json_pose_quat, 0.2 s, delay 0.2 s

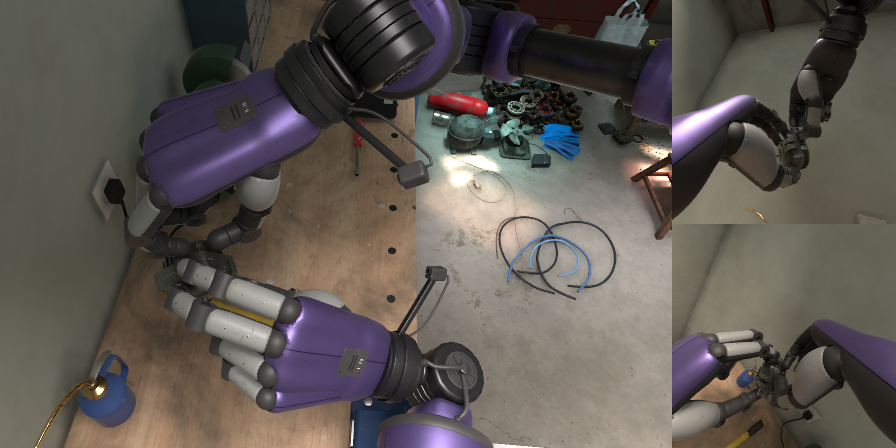R 771 -195 426, 27 6 -96, 87 42 26, 6, tips 29 59 196, 31 105 198, 10 76 130, -17 71 115, -37 69 104. L 755 -165 389, 92 -38 -11, -31 -49 -81, 70, tips 25 -32 218, 42 -130 219, 10 -126 219, -18 -75 98, -39 -73 89. Camera 588 148 981, 2 -58 -81, -100 -8 3
{"right": {"position": [0.771, -0.195, 0.426], "rotation": [0.098, 0.529, 0.838, 0.095], "gripper": 0.006, "thumb": [0.029, 0.059, 0.196], "index": [0.031, 0.105, 0.198], "middle": [0.010, 0.076, 0.130], "ring": [-0.017, 0.071, 0.115], "little": [-0.037, 0.069, 0.104]}, "left": {"position": [0.755, -0.165, 0.389], "rotation": [0.185, -0.581, 0.468, -0.639], "gripper": 0.070, "thumb": [0.025, -0.032, 0.218], "index": [0.042, -0.130, 0.219], "middle": [0.010, -0.126, 0.219], "ring": [-0.018, -0.075, 0.098], "little": [-0.039, -0.073, 0.089]}}

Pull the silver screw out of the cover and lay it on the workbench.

{"right": {"position": [0.772, -0.196, 0.428], "rotation": [0.097, 0.528, 0.839, 0.094], "gripper": 0.005, "thumb": [0.030, 0.059, 0.196], "middle": [0.011, 0.076, 0.130], "ring": [-0.018, 0.071, 0.115], "little": [-0.038, 0.069, 0.104]}, "left": {"position": [0.755, -0.165, 0.390], "rotation": [0.185, -0.581, 0.468, -0.640], "gripper": 0.055, "thumb": [0.031, -0.083, 0.205], "index": [0.039, -0.103, 0.213], "middle": [0.010, -0.106, 0.213], "ring": [-0.018, -0.076, 0.098], "little": [-0.038, -0.072, 0.089]}}
